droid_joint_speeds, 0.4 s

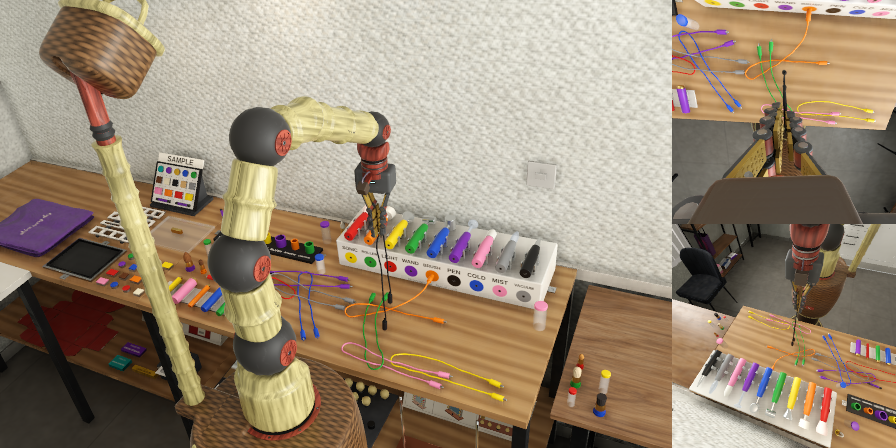R joints 4 -4 25 98 1 61 -11, 514 -32 349, -2 1 -100, 11 -99 -1, 3. Torso joints 246. Base. Camera -702 -670 1319, 70 44 -57, 46 -88 -11

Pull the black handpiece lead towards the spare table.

[0.32, 0.17, 0.15, 0.01, 0.00, -0.34, -0.38, 1.00, 0.000, 0.000, 0.000, 0.000]
